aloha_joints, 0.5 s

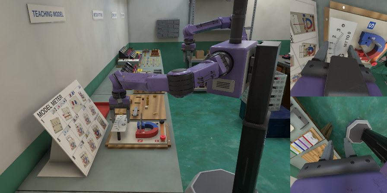R joints 157 51 34 119 -28 -93 -30, 420 -245 244, 0 0 -100, -97 -22 0, 35. L joints 58 89 114 100 -62 -99 -17, 435 504 74, 0 0 -100, -85 -53 0, 65. Torso joints 728. Base. Camera -219 1217 558, 54 -77 -35, -82 -57 -2
[1.008, 1.555, 1.993, 1.738, -1.075, -1.721, -0.297, 0.69, 2.747, 0.892, 0.596, 2.082, -0.492, -1.620, -0.532, 0.37, 0.728, 0.000, 0.000, 0.000]

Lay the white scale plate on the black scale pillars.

[1.003, 1.552, 1.983, 1.735, -1.087, -1.702, -0.306, 0.58, 2.746, 0.890, 0.597, 2.081, -0.491, -1.620, -0.532, 0.37, 0.728, 0.000, 0.000, 0.000]
